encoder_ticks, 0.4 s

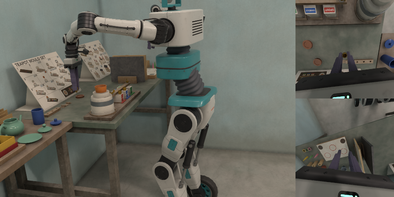R joints 101 84 -83 116 -90 97 -134, 406 -420 235, 20 -5 -98, 26 97 0, 31. L joints 106 41 -120 83 -76 73 -126, 533 279 109, 0 2 -100, -30 95 1, 19. Torso joints 367. Base. Camera -534 1506 496, 44 -85 -29, -90 -44 -6
3197,3003,1103,3364,1025,3152,526,31,3258,2512,679,2990,1188,2881,617,19,367,0,0,2048

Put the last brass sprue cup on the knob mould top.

3197,3003,1103,3364,1025,3153,526,31,3297,2485,680,3176,1172,2857,799,0,367,0,0,2048
